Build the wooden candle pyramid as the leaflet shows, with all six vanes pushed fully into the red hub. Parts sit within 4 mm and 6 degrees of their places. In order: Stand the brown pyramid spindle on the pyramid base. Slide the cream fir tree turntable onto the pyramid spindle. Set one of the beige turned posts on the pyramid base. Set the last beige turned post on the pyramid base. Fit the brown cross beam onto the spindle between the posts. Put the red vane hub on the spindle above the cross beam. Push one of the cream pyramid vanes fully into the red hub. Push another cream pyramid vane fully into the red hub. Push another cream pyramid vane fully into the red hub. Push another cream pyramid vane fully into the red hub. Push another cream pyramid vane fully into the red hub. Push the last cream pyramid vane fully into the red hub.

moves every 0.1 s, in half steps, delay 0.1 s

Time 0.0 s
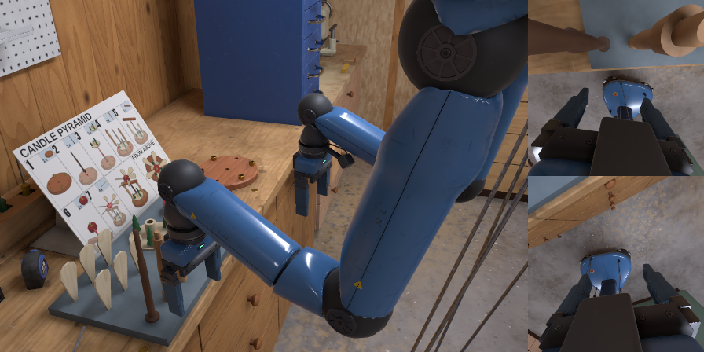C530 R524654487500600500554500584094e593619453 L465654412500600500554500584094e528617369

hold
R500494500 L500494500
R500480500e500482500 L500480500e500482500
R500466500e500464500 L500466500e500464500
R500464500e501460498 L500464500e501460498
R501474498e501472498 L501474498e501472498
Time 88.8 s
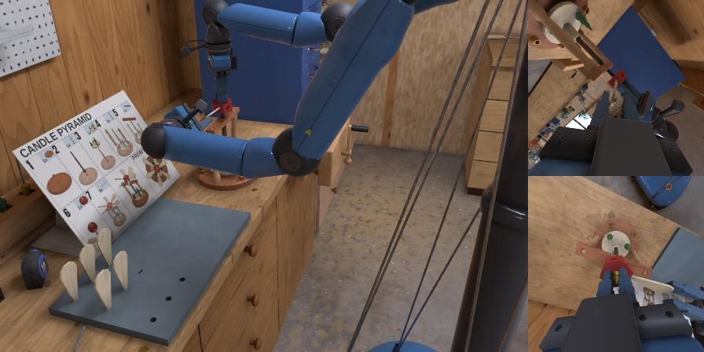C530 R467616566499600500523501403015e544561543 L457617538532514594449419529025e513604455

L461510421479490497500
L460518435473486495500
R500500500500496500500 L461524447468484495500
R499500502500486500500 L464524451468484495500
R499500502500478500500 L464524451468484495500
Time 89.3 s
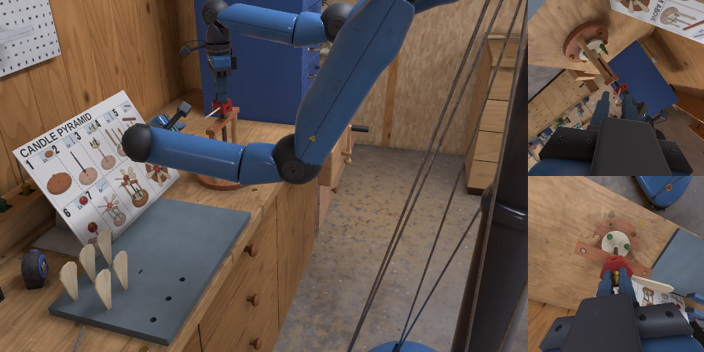C530 R467616566499600501526501403015e544561543 L447621519521535591442429540025e513604449

R502500501500472500500 L465524449467484497500
R501500498500466500500 L463524448467484497500
R501500498500464500500 L464524446470482496500
R500500500500466500500 L464524446470482496500
R500500500500466500500 L466524447467484497500
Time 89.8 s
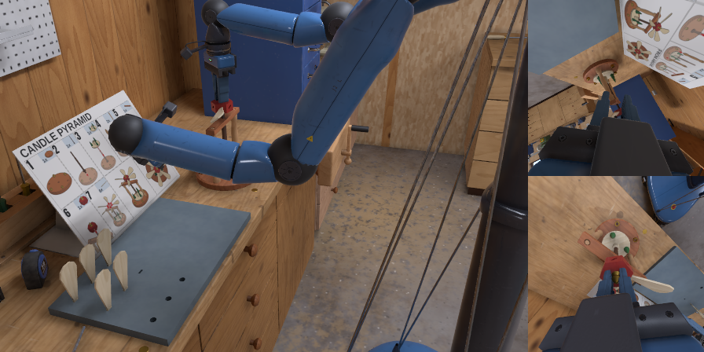C530 R467616566499600500556501417015e544561543 L436628503508562578430447549025e510603446

R500500500500466500500 L466522447467484497500
R500500500500466500500 L465522445468484495500
R500500500500466500500 L465524445468484495500
R500500500500466500500 L465522445467484497500
R500500500500466500500 L467520446467484497500
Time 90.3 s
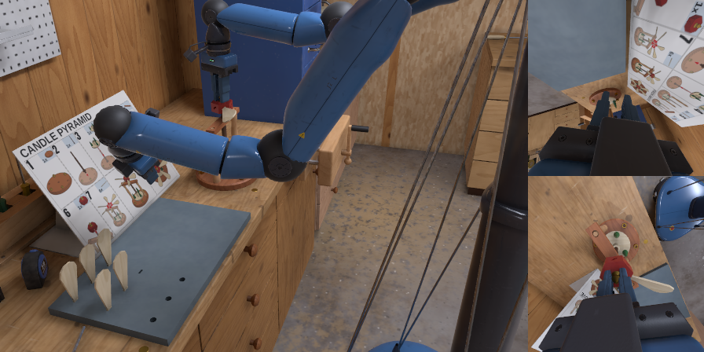C530 R467616566499600500580501439015e544561543 L427635488501582557421466551025e504600446

R502500501500466500500 L467522446468482495500
R502500501500466500500 L466522443468482495500
R500500500500466500500 L468520444467484497500
R500500500500470500500 L468518444467484497500
R500500500500478500500 L468518444467484497500
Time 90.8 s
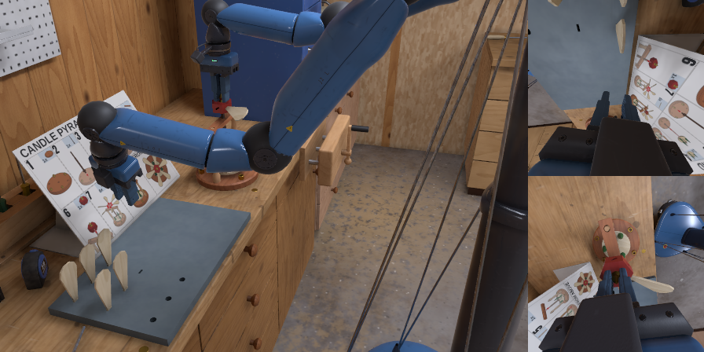C530 R467616566499600500595501467015e544561543 L418641472498596529412485545025e497596447

R500500500500486500500 L468518444468484495500
L468518444468484495500
L472516449472484497500
L478512462478488498500
L486506476486494501500
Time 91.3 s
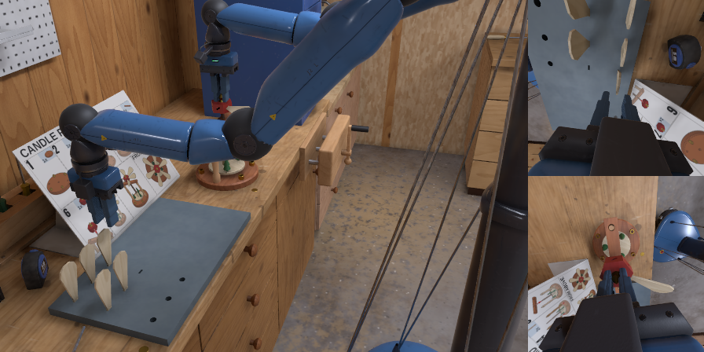C530 R467616566499600500596501473015e544561543 L410646458500600503406499534025e489589448

L494500490493498500500
hold
hold
L502500501
hold
L500502500
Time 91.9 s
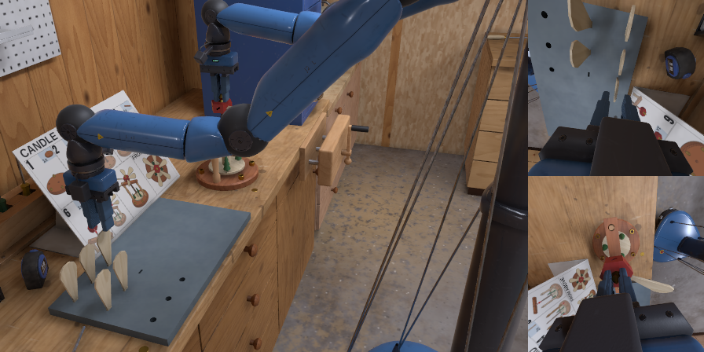C530 R467616566499600500596501473015e544561543 L409646457500600500406500533025e489588448

L498516499502498501500
L497528501
L498534499
L498530499
L500518500
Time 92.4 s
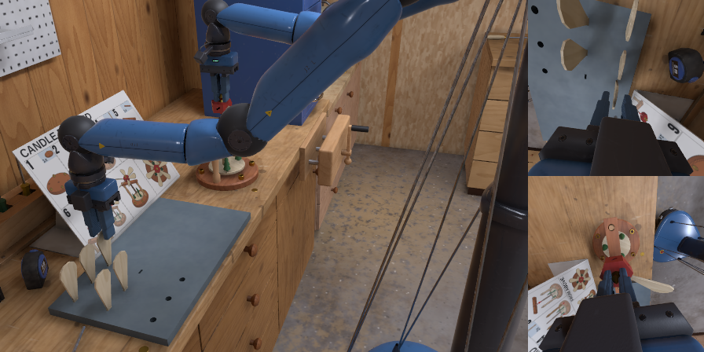C530 R467616566499600500596501473015e544561543 L409653457500600500405500532025e488588448

hold
hold
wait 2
L500498500500500500475
hold
hold
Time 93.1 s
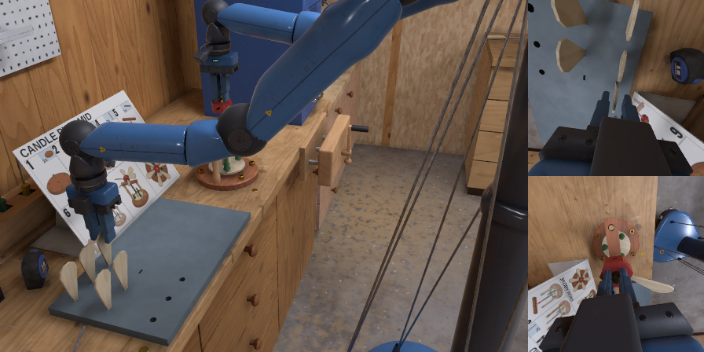C530 R467616566499600500596501473015e544561543 L409653457500600500405500532018e488588448

L500500500
hold
hold
L500496500
L500476500
L502454501
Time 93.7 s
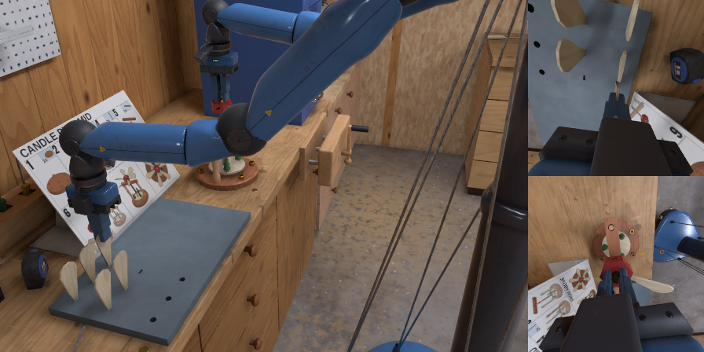C530 R467616566499600500596501473015e544561543 L409652457500600500405500532003e488588448

L504440505503500499500
L509438512507502500500
L518452529517508503500
L528470547526514504500
L532480556530516504500
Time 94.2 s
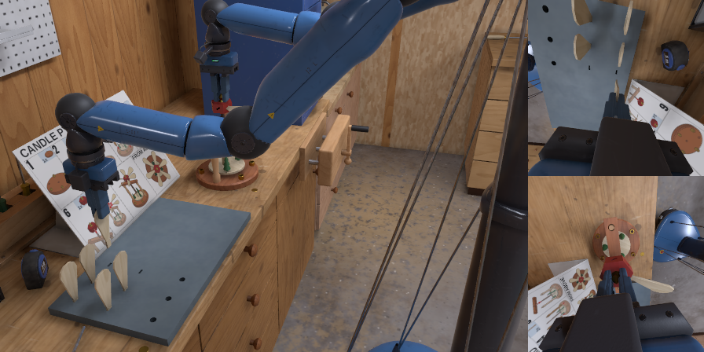C530 R467616566499600500596501473015e544561543 L411638461498600509407495536003e492592447

L534484557530518504500
L534486557530518504500
L534486557533516503500
L534486557533516503500
L536484558532516505500
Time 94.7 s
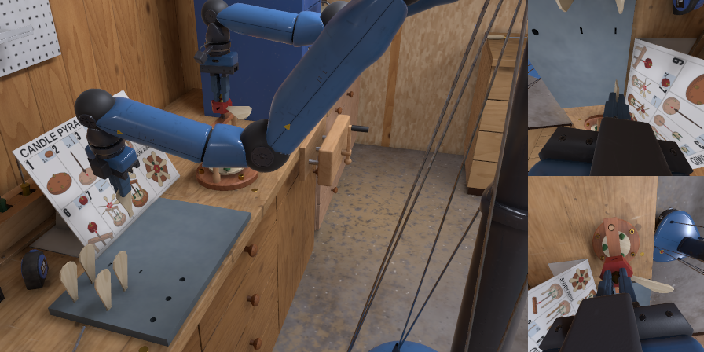C530 R467616566499600500596501473015e544561543 L420634477497593538414479546003e500597446

L536482558532516505500
L537484556532518505500
L535484555532518505500
L535482555533516503500
L536482554533516503500
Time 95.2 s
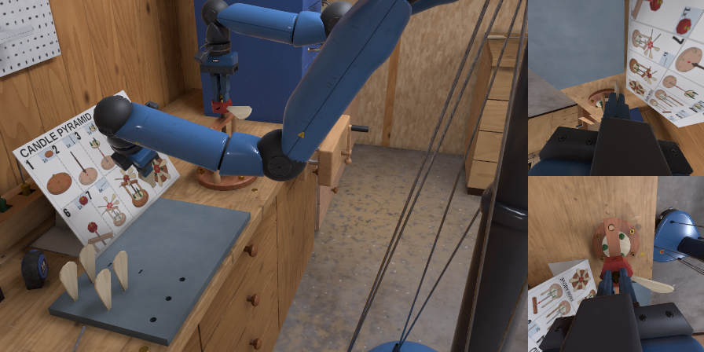C530 R467616566499600500596501473015e544561543 L430629493501577563424460550003e507602446

L536482554532516505500
L538482555532516505500
L536480554532516505500
L536480554532518505500
L536480554532516505500
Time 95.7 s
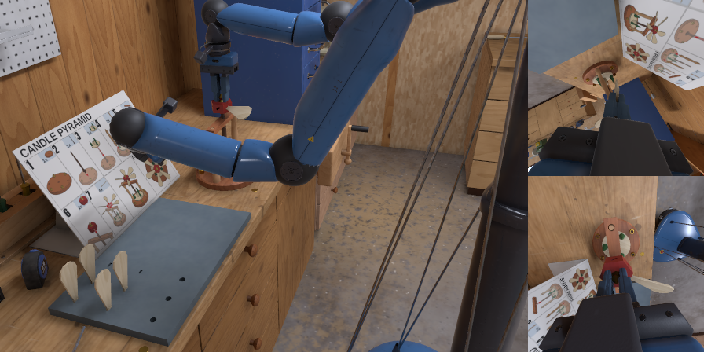C530 R467616566499600500596501473015e544561543 L439624508510555583434442547003e512604447

L537482552532516505500
L540482551532516505500
L538480550532516505500
L538480550532518505500
L537480552530516504500
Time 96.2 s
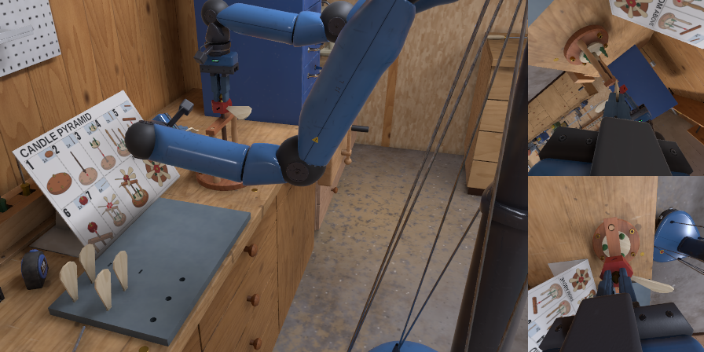C530 R467616566499600500596501473015e544561543 L450619523521529593444426536003e515605450

L535482551527514505500
L528490547520510502500
L520498542509506501500
L511502525
L505500508
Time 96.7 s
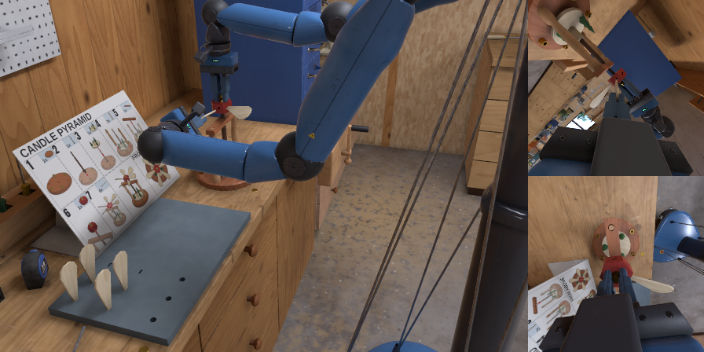C530 R467616566499600500596501473015e544561543 L457616535530513594449419528003e514604453

hold
hold
L500500500
L502500504502500501500
L504500509
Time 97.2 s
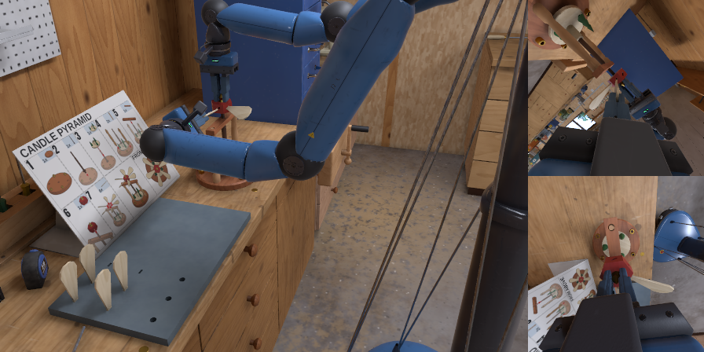C530 R467616566499600500596501473015e544561543 L457616536530513594449419528003e515604454

L506500510
L503498511
L503500511
L506500510
L506500510
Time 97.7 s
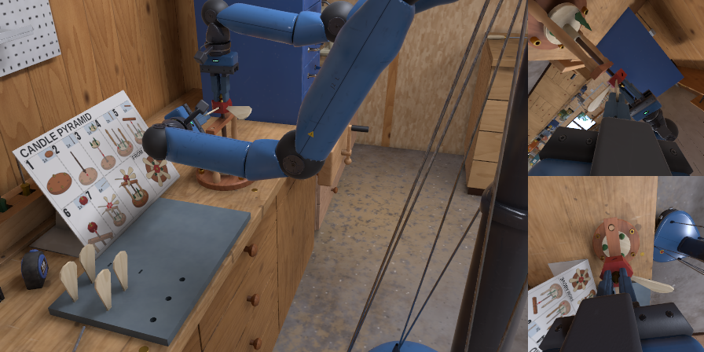C530 R467616566499600500596501473015e544561543 L458617539530513594449418527003e515604455

L504502509
L503502511
L503500511
L503500511
L504500509
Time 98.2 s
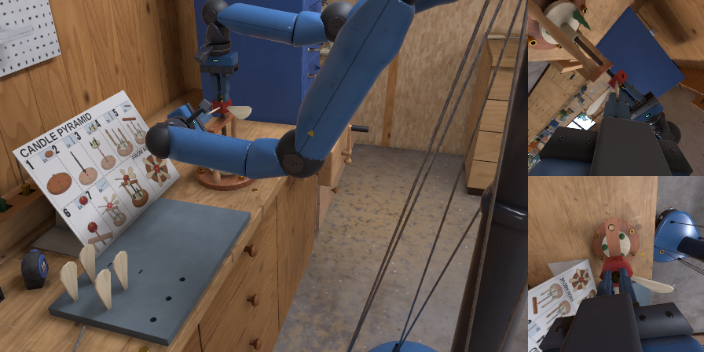C530 R467616566499600500596501473014e544561543 L459617542530513594449418527003e515604456

hold
hold
L502500501
hold
L502500501500500500522
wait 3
